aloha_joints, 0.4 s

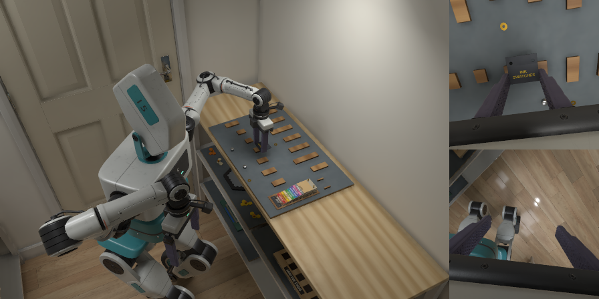R joints -10 134 47 118 -38 91 -128, 297 -225 249, 0 0 -100, 0 -100 0, 128. L joints 77 100 -65 120 98 -99 69, 299 462 73, 0 0 -100, 74 -67 0, 57. Torso joints 240. Base. Camera 726 -838 1308, -31 67 -68, 92 39 -3
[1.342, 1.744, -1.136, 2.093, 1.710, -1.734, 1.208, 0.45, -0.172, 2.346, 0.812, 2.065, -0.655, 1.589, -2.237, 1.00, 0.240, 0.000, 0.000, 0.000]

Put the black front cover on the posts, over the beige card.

[1.369, 1.399, -1.131, 1.958, 1.631, -1.811, 1.397, 0.40, -0.176, 2.342, 0.807, 2.078, -0.663, 1.577, -2.233, 1.00, 0.245, 0.000, 0.000, 0.000]
